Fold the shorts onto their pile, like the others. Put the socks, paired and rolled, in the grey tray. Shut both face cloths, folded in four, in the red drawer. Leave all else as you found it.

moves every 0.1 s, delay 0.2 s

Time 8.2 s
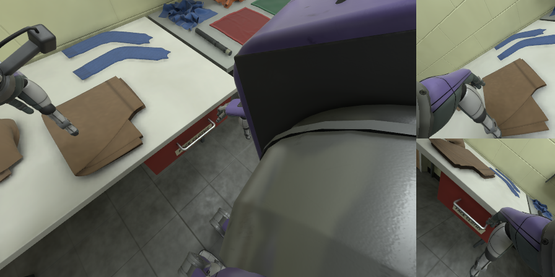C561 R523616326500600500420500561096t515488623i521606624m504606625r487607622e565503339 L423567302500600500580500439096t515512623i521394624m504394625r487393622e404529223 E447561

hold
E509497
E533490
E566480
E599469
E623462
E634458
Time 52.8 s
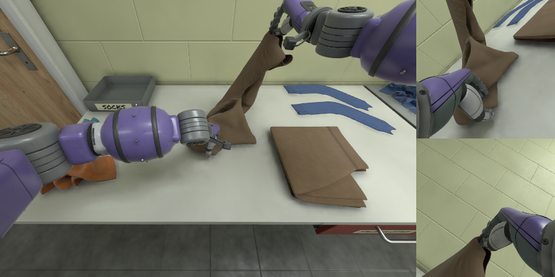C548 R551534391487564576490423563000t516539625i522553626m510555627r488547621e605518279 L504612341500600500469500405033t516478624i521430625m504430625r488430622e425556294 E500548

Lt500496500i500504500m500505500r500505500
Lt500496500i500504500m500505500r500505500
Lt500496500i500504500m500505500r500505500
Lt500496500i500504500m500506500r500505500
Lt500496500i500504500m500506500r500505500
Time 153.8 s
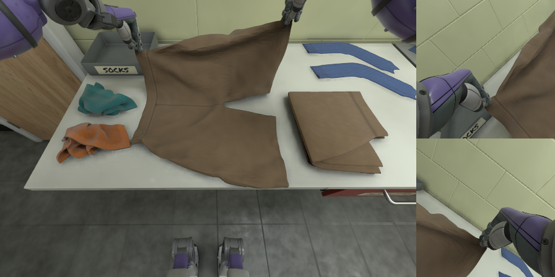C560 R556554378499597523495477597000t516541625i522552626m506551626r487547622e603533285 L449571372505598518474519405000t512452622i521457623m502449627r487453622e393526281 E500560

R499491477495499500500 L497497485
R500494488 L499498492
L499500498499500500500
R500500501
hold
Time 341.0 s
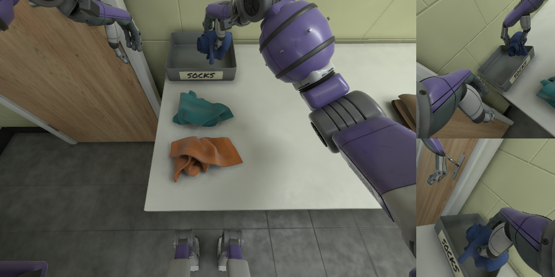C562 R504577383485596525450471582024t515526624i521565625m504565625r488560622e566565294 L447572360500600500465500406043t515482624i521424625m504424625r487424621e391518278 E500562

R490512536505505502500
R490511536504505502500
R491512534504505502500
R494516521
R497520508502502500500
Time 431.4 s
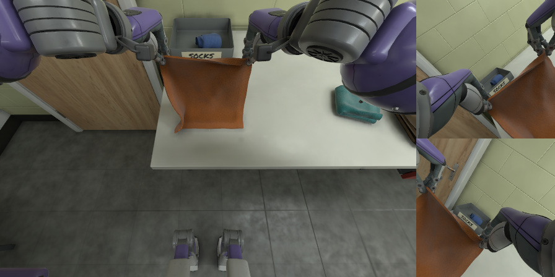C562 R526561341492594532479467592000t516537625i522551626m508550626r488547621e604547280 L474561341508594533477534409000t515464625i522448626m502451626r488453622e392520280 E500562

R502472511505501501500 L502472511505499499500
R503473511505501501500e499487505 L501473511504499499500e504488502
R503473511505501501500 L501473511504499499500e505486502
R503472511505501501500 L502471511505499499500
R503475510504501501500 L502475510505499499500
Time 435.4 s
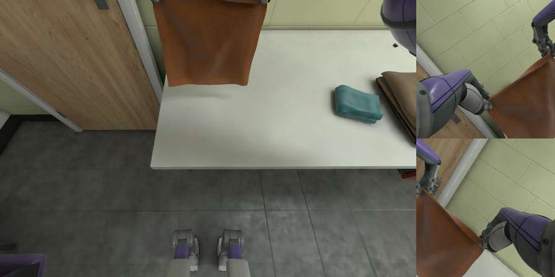C562 R529536351491588546482453587000t515537625i522551626m505550625r488547621e602537285 L476535352510588546481547414000t515463625i522447626m502451626r488453622e396512282 E500562

hold
hold
hold
hold
hold
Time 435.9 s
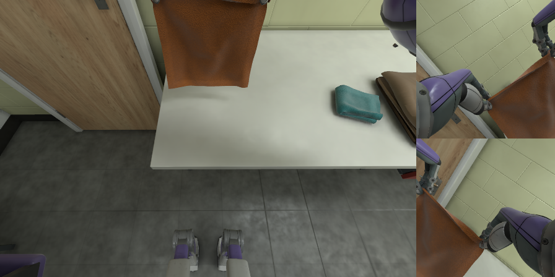C562 R529535351491588546482453587000t515537625i522551626m505550625r488547621e602537285 L476535352510588546481547414000t515463625i522447626m502451626r488453622e396512282 E500562

hold
hold
hold
hold
hold
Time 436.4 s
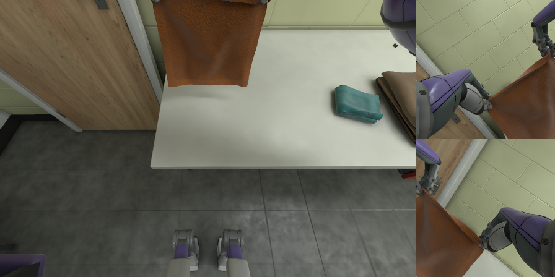C562 R529536351491588546482453587000t515537625i522551626m505550625r488547621e602537285 L476535352510588546481547414000t515463625i522447626m502451626r488453622e396512282 E500562

hold
hold
hold
hold
hold
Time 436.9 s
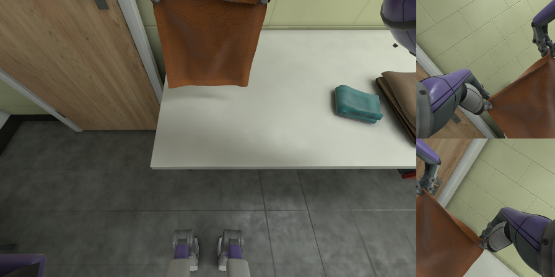C562 R529536351491588546482453587000t515537625i522551626m505550625r488547621e602537285 L476535352510588546481547414000t515463625i522447626m502451626r488453622e396512282 E500562

R502500513499501500500 L502500512499499500500
R504501525497501500500 L504501525497499500500
R505502531496501499500 L504502531497499500500
R505502531497501499500 L504501531497499501500e514497513
R504501528497501500500 L504500528497499501500e516495513
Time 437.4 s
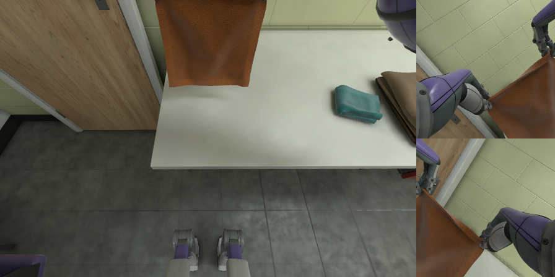C562 R530536356491589544483455588000t515537625i522551626m505550625r488547621e601537287 L477535357509589544482545413000t515463625i522447626m502451626r488453622e398512285 E500562

R505500529497501500500 L504500529497499501500e518496514
R505501530497502499500 L504501529497499500500e518499514
R504501529497502499500 L504502529497499500500e518499513
R504503524497501499500 L503503525497499501500e516500511
R504505520497500499500 L503504521497499501500e516499510
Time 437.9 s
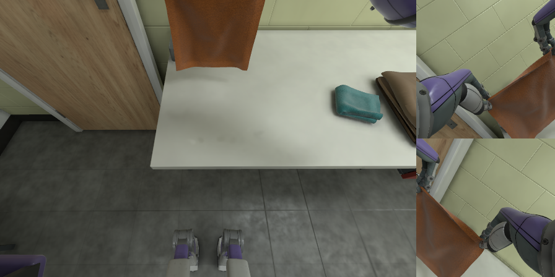C562 R532537372493592538484461591000t515537625i522551626m505550625r488547621e594536292 L479536372507592538483539409000t515463625i522447626m502451626r488453622e407510292 E500562

R503504519498500500500 L503504519498500500500
R503506519497500500500 L502506519498500500500
R503504520497500499500 L502505519497500501500
R503505520497500499500 L503505519497500501500
R503506519497500500500 L503505519497500501500
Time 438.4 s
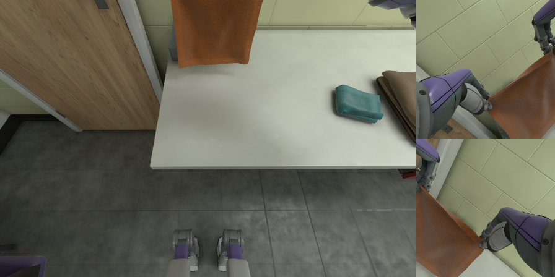C562 R534538383494595532484467593000t515537625i522551626m505550625r488547621e588533296 L481538384506594533483533407000t515463625i522448626m502451626r488453622e416510297 E500562

R502505517498500500500e489493506 L503505518497499500500
R502504511499500499500 L502504512
R501503504 L500503504500500500500
R500503500 L499503499
R500504498 L499504498
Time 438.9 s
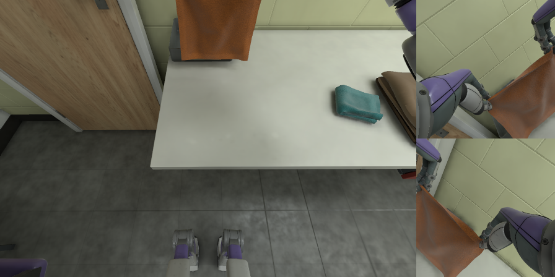C562 R535542392495596527484472595000t515537625i522551626m505550625r488547621e582531300 L483541393505596527483528405000t515463625i522448626m502451626r488453622e425511302 E500562

R500510491 L500510491
R501517484 L500517484
R501520479 L500520480
R500520478 L500520478e484506493
R500520474 L500520473e483505492
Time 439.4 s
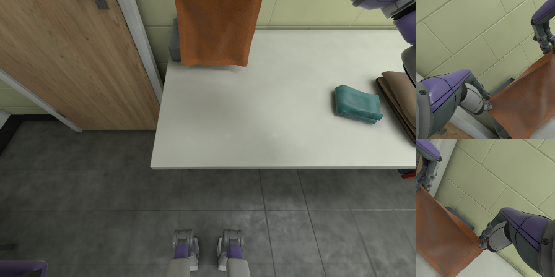C562 R535546389496596528484472595000t515537625i522551626m505550625r488547621e585535298 L482546389505596528483528406000t515463625i522448626m502451626r488453622e421513301 E500562

R500519468501500501500 L500519468501500500500e482506491
R500518465 L500518466e481509490
R500517465501500500500 L500517465501500499500e483507490
R500518465 L499519464
R500518466501500500500 L500519466501500500500
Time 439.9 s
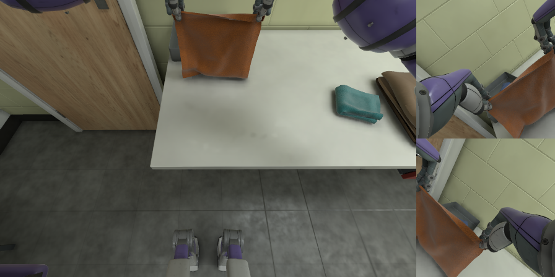C562 R535556374495595529484470594000t515537625i522551626m505550625r488547621e596543290 L482556374505596529483530406000t515463625i522448626m502451626r488453622e412517296 E500562

R500521470 L500521470500501500500
R500521475499499500500 L500521475499501500500
R500522477498499500500 L500522477498501501500
R500522478498499500500e510504487 L500522478498501501500
R500522477498499500500 L500522477498501500500e496508496
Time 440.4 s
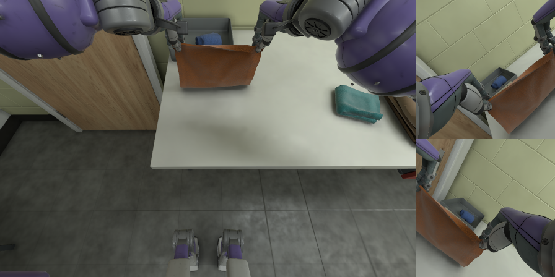C562 R535567357495595531484469594000t515537625i522551626m505550625r488547621e604549280 L482567358506595530483531406000t515463625i522448626m502451626r488453622e404523292 E500562

R500522477498499500500 L500522477498501500500e495506496
R500522477498499499500 L500522477498501500500e496510496
R500522477498499499500 L500522477498501501500e496513496
R500521478498499500500 L500521477498501501500e496512496
R500522478498499500500 L500522478498501500500e497511496
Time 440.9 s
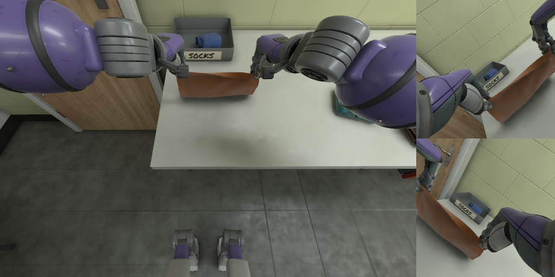C562 R535579345495596528482472594000t515537625i522551626m505550625r488547621e608552273 L482579345506596527481528406000t515463625i522448626m502451626r488453622e402528289 E500562

R500519480498499500500 L500519480498501500500
R500516482497499499500 L500516482498501501500
R501516483497500499500 L500516483497500501500
R500515484498500499500 L500516484497500500500
R500516483497499500500 L500515484498501500500
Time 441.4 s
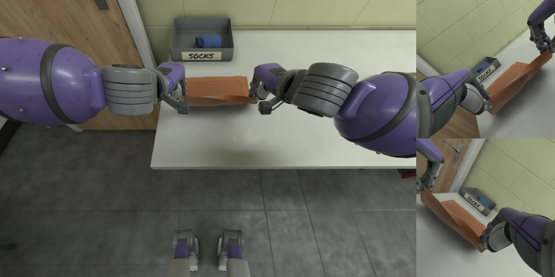C562 R535590333495597524480476595000t515537625i522551626m505550625r488547621e611555266 L482589334505597524479525406000t515463625i522448626m502451626r488453622e400534288 E500562

R500515484497499500500 L500515484498501501500
R500515484498500499500 L500515484497500501500e501506500
R500516483498500499500 L500516483e501507500
R500515483498499500500 L500515484498501500500
R500514485497499500500 L500514485497501500500
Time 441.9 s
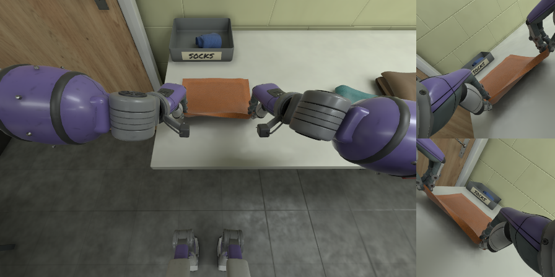C562 R535598324496598520479480596000t515537625i522551626m505550625r488547621e612557261 L482598325504598520478520405000t515463625i522448626m502451626r488453622e400539287 E500562

R500509491 L500509490
hold
hold
hold
R500492505498501499500 L499491506498500501500
